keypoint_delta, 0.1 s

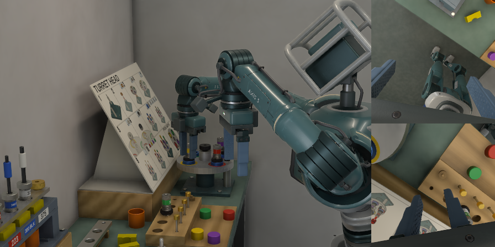R 2 510 1767, -1 100 3, 63 3 -77, 34. L 102 377 1234, 0 100 0, -16 0 99, 110. Base. Camera 1670, 0 23 97, 100 1 0

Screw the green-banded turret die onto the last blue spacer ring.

R477507454484501477513501515 L500500500
